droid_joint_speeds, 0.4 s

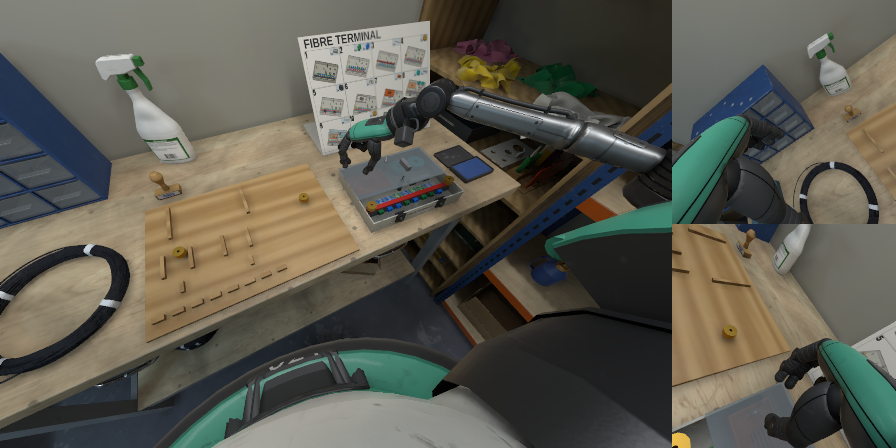R joints 65 70 -68 109 89 -46 -12, 494 -210 992, 6 8 -99, 69 71 10, 36, tips 15 21 125, 24 73 125, 6 73 126, -10 40 66, -21 39 59. L joints 93 86 -40 117 89 -106 37, 361 378 1301, 0 -1 -100, -99 -16 0, 96, tips 15 12 123, 21 -106 124, 4 -106 125, -13 -107 122, -28 -104 102. Torso joints 318. Base. Head -18 52. Camera 95 -23 1363, 54 -19 -82, -30 -95 2

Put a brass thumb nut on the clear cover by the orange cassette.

[0.15, -0.32, -0.18, 0.30, -1.15, -0.36, 1.70, 0.62, 0.000, 0.000, 0.000, 0.000, 0.000, 0.000, 0.000, 0.000, 0.000, 0.000, 0.000, 0.000, 0.000, 0.000, 0.000, 0.00, 0.00, 0.00, 0.00, 0.00, 0.00, 0.00, 0.00, 0.000, 0.000, 0.000, 0.000, 0.000, 0.000, 0.000, 0.000, 0.000, 0.000, 0.000, 0.000, 0.000, 0.000, 0.000, 0.001, 0.000, 0.000, 0.000, 0.00, 0.00]
